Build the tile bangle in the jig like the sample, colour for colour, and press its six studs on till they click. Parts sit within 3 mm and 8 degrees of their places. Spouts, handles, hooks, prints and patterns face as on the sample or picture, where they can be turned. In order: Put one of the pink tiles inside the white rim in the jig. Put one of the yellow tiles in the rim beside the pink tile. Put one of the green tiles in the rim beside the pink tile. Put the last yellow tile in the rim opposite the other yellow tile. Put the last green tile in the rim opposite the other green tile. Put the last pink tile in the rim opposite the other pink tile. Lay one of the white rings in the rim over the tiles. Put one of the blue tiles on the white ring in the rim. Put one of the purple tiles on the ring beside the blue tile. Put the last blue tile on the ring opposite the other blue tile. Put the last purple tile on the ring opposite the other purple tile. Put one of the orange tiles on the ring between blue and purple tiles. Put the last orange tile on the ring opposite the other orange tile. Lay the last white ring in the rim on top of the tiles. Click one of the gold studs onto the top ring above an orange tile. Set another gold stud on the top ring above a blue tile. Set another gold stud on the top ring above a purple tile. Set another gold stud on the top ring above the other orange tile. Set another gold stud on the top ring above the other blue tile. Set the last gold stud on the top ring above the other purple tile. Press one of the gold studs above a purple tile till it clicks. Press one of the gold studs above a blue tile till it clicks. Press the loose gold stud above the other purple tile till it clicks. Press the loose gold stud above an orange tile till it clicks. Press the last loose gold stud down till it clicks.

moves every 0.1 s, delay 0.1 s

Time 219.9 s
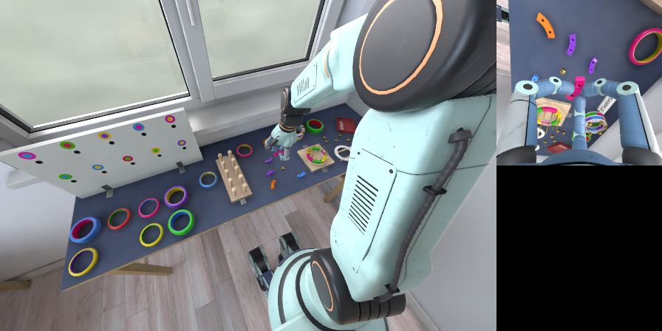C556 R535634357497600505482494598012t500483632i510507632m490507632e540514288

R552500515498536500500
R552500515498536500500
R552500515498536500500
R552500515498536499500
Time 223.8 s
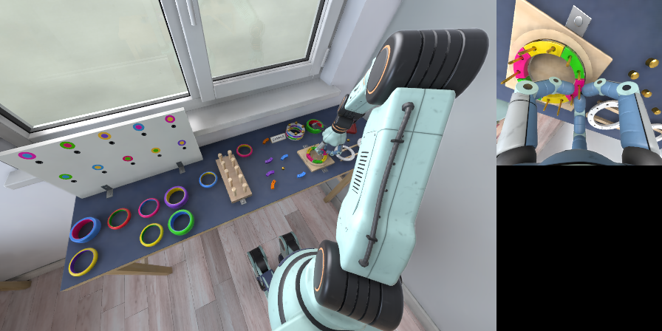C556 R591654371500600500592500539012t500483632i510507632m490507632e563533314

R500500500
hold
Rt500506496i500497499m500497499
Rt500502499i500499500m500499500
R500499500t500499500i501501500m499500500
Rt500496500i503502500m497502500
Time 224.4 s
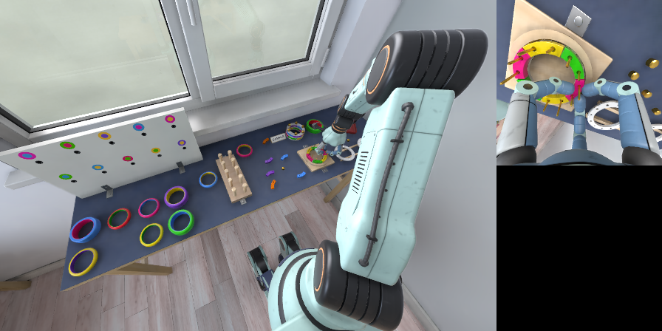C556 R591654371500600500592500539012t500483632i510507632m490507632e563533314

R500499500t500494500i505503500m495503500
R500496500t500485501i516508501m484509501
R500493500t500484507i525513514m475513514
R500491500t500468514i532517515m468517515
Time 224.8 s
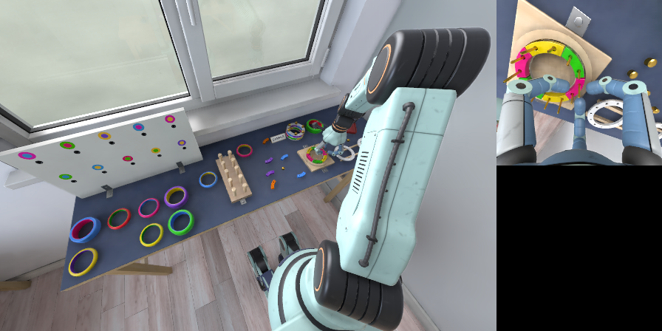C556 R591653371500600500592500539034t500472633i520512633m480512633e563532313

R500490500t500471512i525514510m475514510
R500487500i518510503m482510503
R500484500
R501483500i505503500
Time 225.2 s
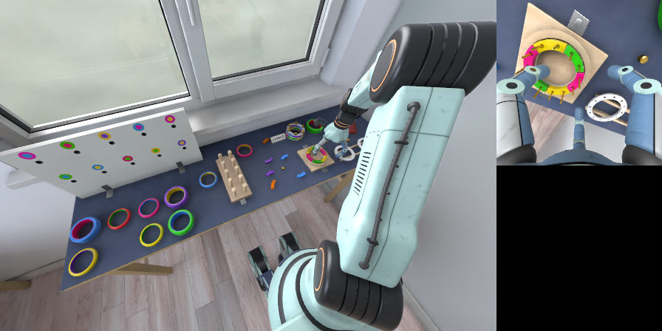C556 R591648371500600500592500539100t500442647i550529647m450529647e563530311

R502483500t500498500
R503483501t500498500
R505483501
R509483501
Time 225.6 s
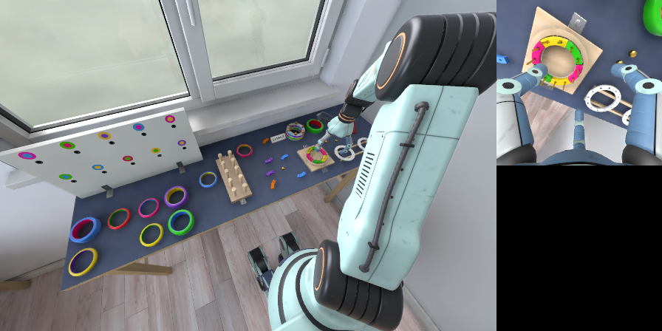C556 R592640372500600500592500539106t500439647i553530647m448530647e562527308

R513485500500499500500
R516486500
R519488501
R521494501
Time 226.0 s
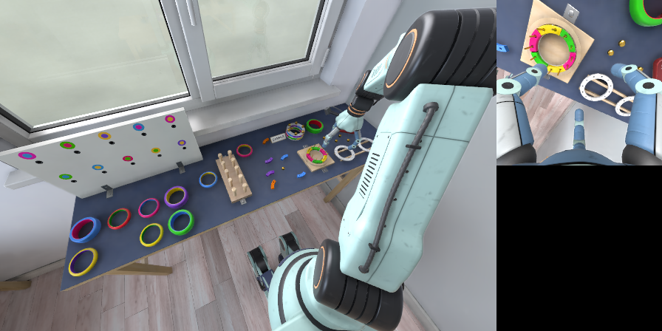C556 R598633372500600500592500540106t500439647i553530647m447530647e563526306

R525500501
R525504501
R523505501
R519509501
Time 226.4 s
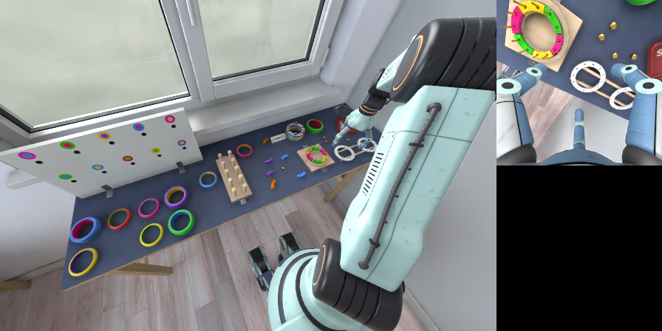C556 R609634372500600500592500540106t500439647i553530647m447530647e568528307

R515513500
R511516501500499500500
R508516501
R506515500
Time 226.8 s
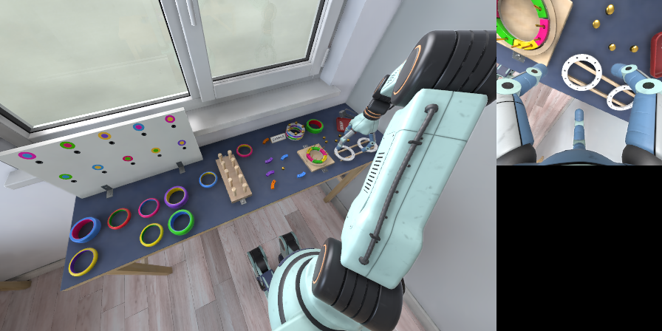C556 R615639372500600500592501540106t500439647i553530647m447530647e573532310

R504514500
R502513500
R501510500
R501508500
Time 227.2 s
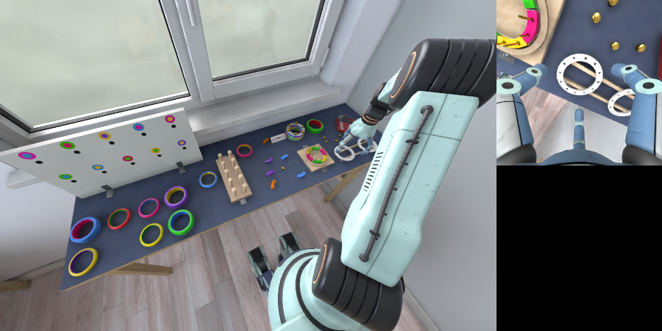C556 R616645372500600500592500540106t500439647i553530647m447530647e575535313

R500507500
hold
hold
hold
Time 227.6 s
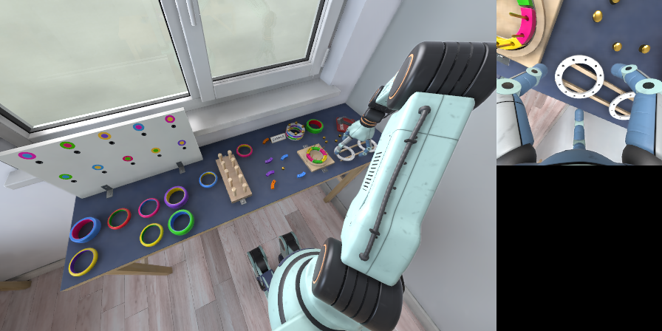C556 R617647372500600500592500540106t500439647i553530647m447530647e575536313

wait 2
R500506499
R500511499500501500500
R500513500
R501513500
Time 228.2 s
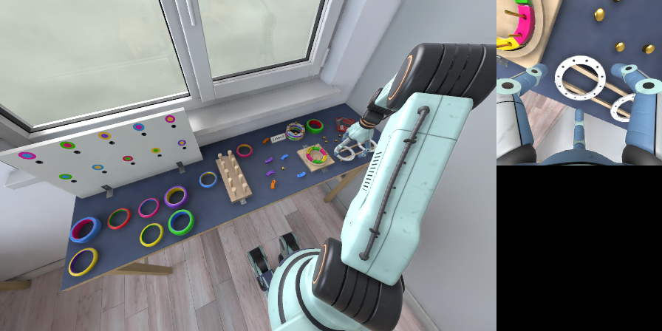C556 R616650372500600500592500540106t500439647i553530647m447530647e576537314

R500512500
R500509500
hold
hold
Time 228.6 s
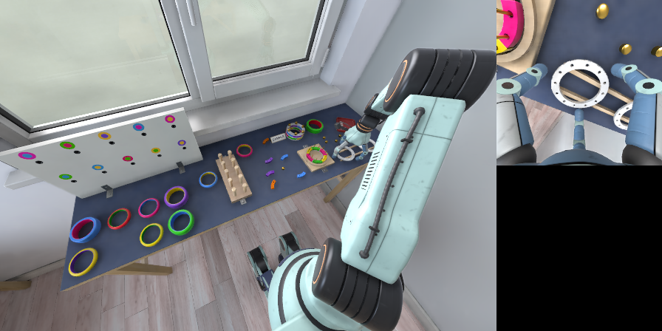C556 R617655372500600500592500540106t500439647i553530647m447530647e577539316

R500500500
hold
Rt500507500i495497500m505497500
Rt500513500i490494500m510494500
Ri490494500m510494500
Ri490494500m510494500
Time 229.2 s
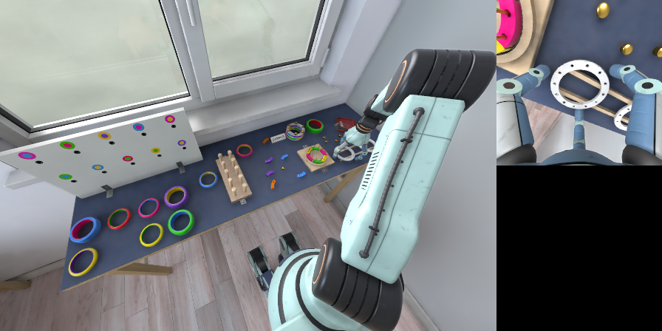C556 R617655372500600500592500540096t500445647i549528647m452528647e577539316

Rt500495500i497498500m503498500
Rt500500499i491496500m508495500
Rt500506500i486493499m514493499
Rt500510499
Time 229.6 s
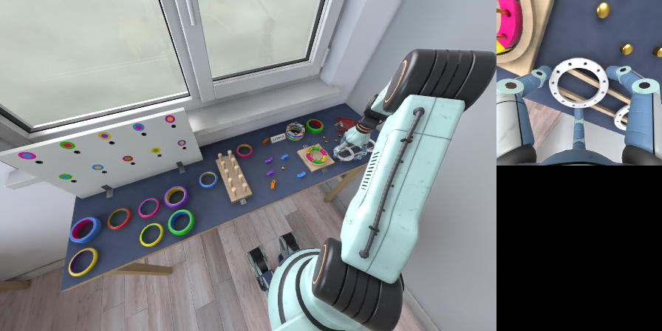C556 R617655372500600500592500540090t500445647i546526647m455525647e577539316

Rt500510500
Ri488493498m512494498
Ri488492498m512493498
hold
Rm511493499
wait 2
R500493500
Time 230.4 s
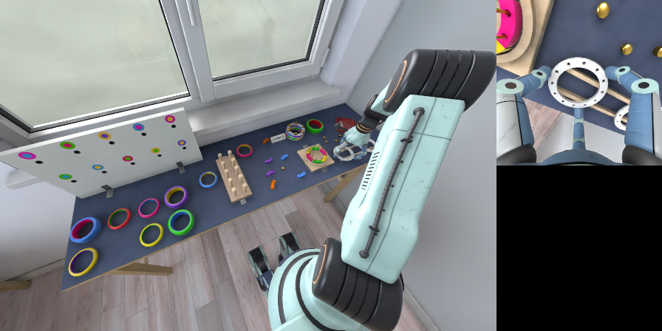C556 R617655372500600500592500540088t500446647i545525647m456524647e577539316

R500485500
R498478500
R495474499i489492499m511492499
R490472497
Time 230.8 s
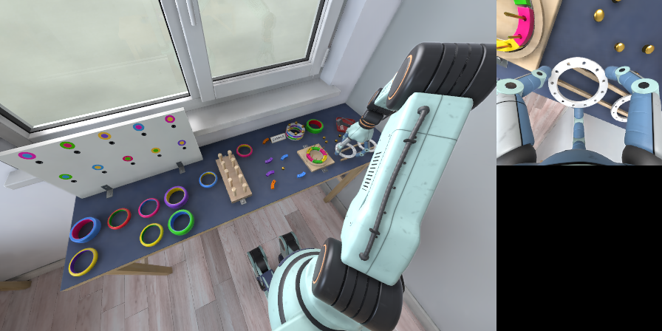C556 R616648372500600500592500540088t500446647i545525647m456524647e575537314

R483471495500501500500
R472476492500502500500
R463483490500502500500
R456491488499502500500
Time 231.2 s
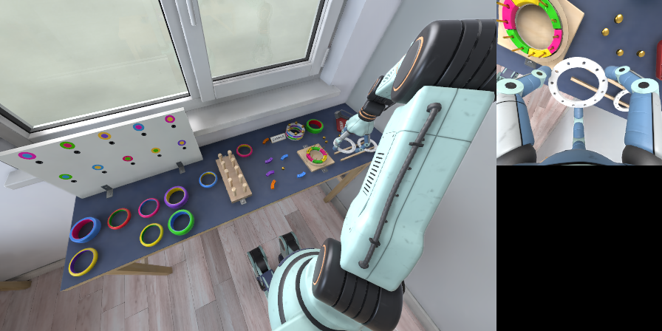C556 R606637369500600500593500538088t500445647i545524647m456524647e569528308

R454498488499502500500
R458505489500502501500i489491499m510492499
R465509490500502501500
R477510493
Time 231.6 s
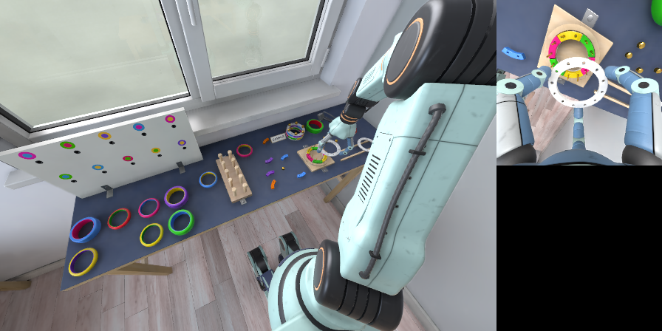C556 R588637364500600500594500535088t500445647i545524647m456524647e559522302

R489510497
R497507499
hold
hold
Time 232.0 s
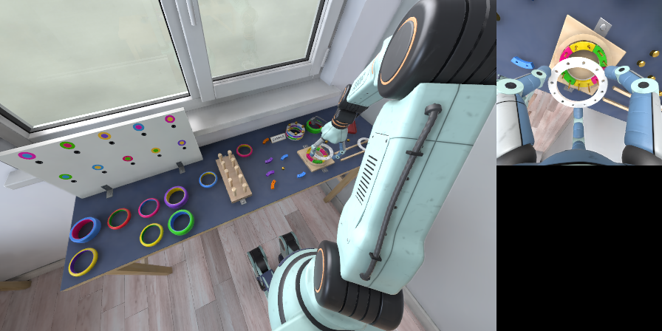C556 R583640363500600500594500534088t500445647i545524647m456523647e557522302

Ri490491499m510492499
hold
hold
R499500501
R498500504
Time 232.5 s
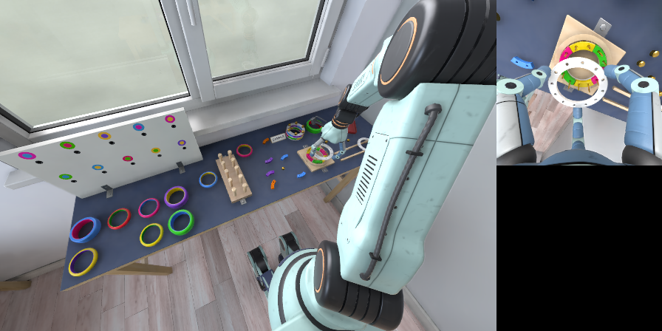C556 R583640363500600500594500534088t500445647i546522647m455522647e557522302

R498500505
R498501505
R498501505
R499501505
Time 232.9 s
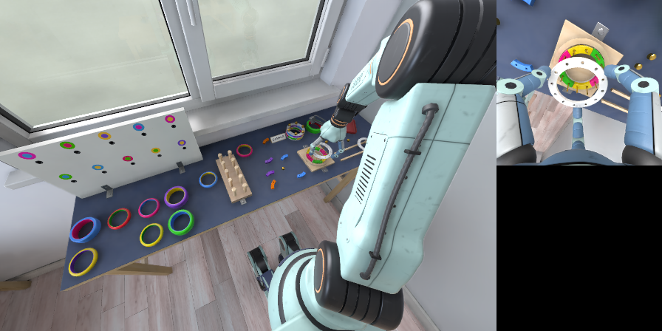C556 R582640365500600500594500534088t500445647i546522647m455522647e557522303

R499501504
R499502503
R499502502500501499500
R499502502
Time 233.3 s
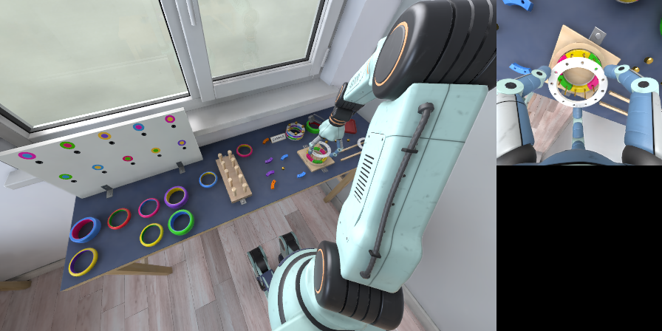C556 R582641367500600500594500534088t500445647i546522647m455522647e557523304

R500502501500500500500
R500503500
R500504500
R500504500
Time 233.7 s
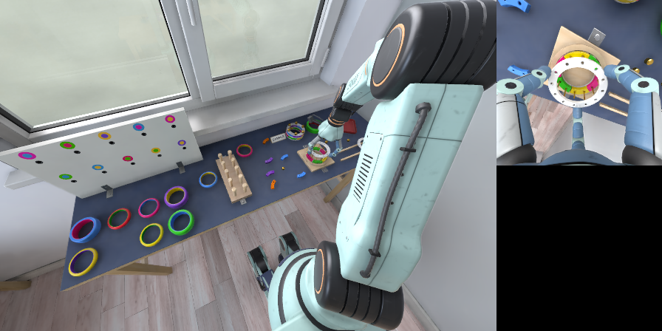C556 R582642367500600500594500534088t500445647i546522647m455522647e557524305

R500504500
R500505500
R500506500
R500506500
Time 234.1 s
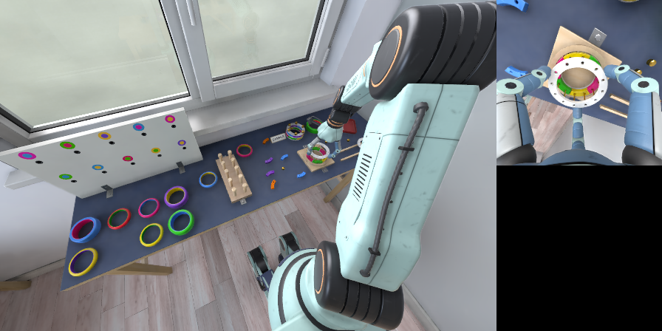C556 R582644367500600500594500534088t500445647i546522647m455522647e557525306

R500505500
R500505500
R500505500
R500505500
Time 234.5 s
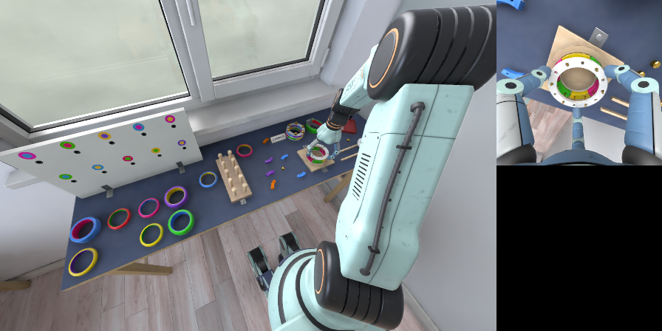C556 R582646367500600500594500534088t500445647i546522647m455522647e557526307

R500505500
R500505500
R500505500
R500505500
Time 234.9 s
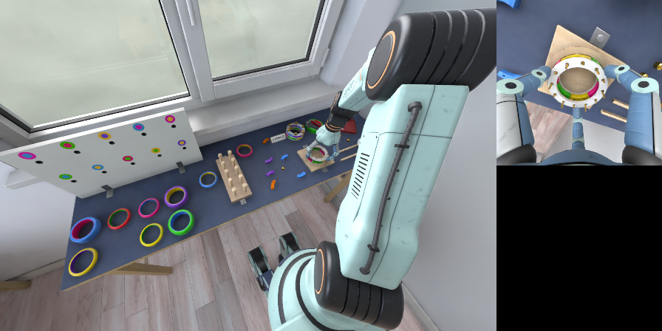C556 R582649367500600500594500534088t500445647i546522647m455522647e558527308

R500504500
hold
hold
Rt500509500i490494499m509494499
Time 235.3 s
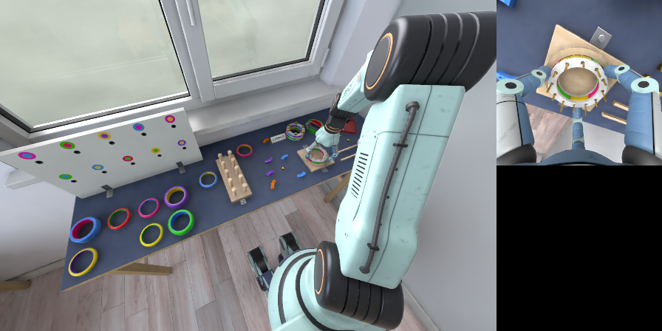C556 R582650367500600500594500534088t500445647i546522647m455522647e558527309

Rt500504500i496498500m504497500
Rt500499500i501500500m499500500
Rt500497500i503501500m498501500
Rt500495500i504502500m496502500
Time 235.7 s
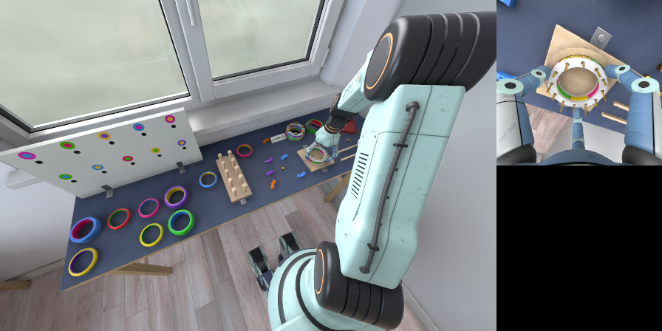C556 R582650367500600500594500534091t500444647i547523647m454523647e558527309

Rt500494500i506505500m493506500
Rt500498500i504505500m495506500
Ri501504500
Rt500502500
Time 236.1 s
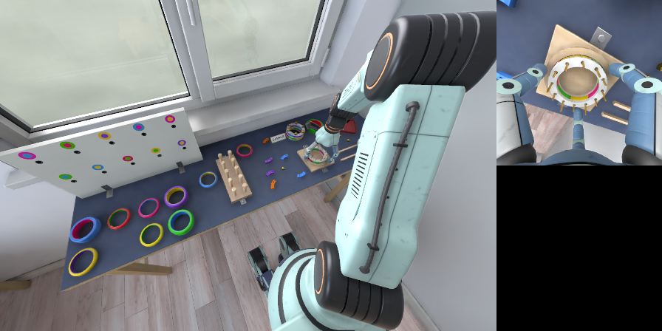C556 R582650367500600500594500534103t500439647i552528647m448528647e558527309

Ri499502500m500501500
Ri500501500
R500496500
R500492500
R500486500
R500482500
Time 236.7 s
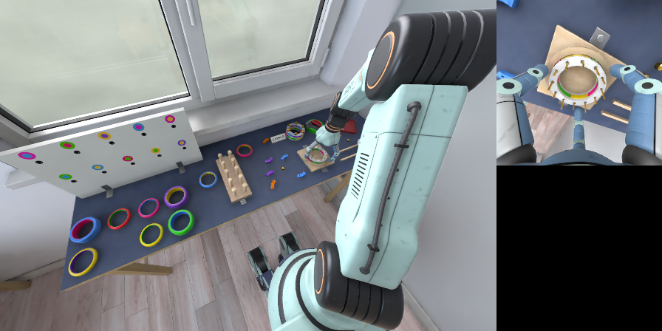C556 R582648367500600500594500534103t500441647i551529647m448529647e558527308

R500483500
R500489500
R500495500
hold
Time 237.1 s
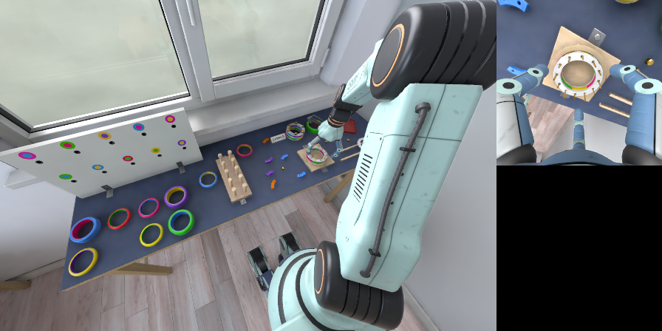C556 R582642367500600500594500534103t500441647i551529647m449529647e557524305

hold
R497499497500498500500t500503500i497498500m503499500
R495497494500495500500t500512500i490494500m510495500
R493496491500493500500i490494500
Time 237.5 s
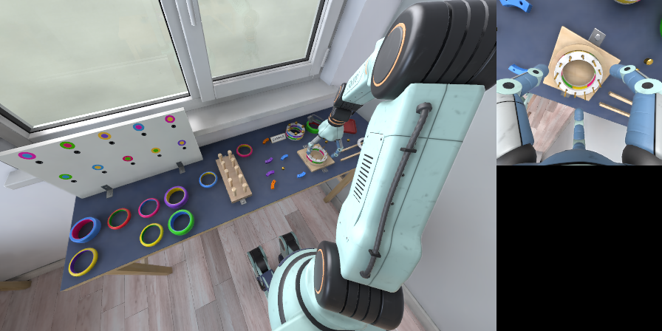C556 R581641367500600500594500535102t500441647i551529647m449529647e556523304

R491496489500492500500i490494500m510494500
R487497485500489500500t500504500i490494494m510494495
R484499481500487500500t500506497i489494490m510494491
R483499478500485500500t500511491i489494487m512493487
